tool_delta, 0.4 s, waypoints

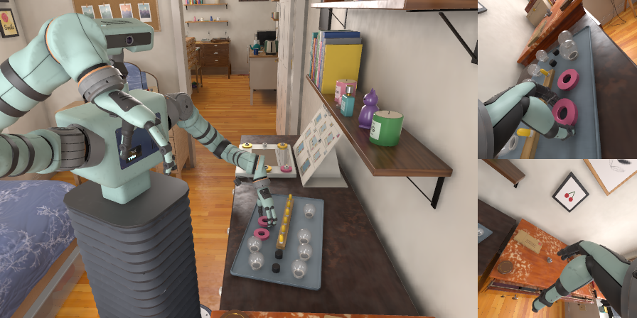R -154 219 462, 0 100 0, 88 0 -48, 81, tips 13 -10 103, 18 89 104, 3 90 105. L 81 696 941, 0 100 0, -44 0 90, 50, tips 13 -9 105, 18 -72 106, 4 -71 105. Base. Camera 713, -1 43 90, 100 2 0

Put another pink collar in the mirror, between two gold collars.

R500500500500500500500 L500500499500500500482t501482497i500511499m500508499 B500500500
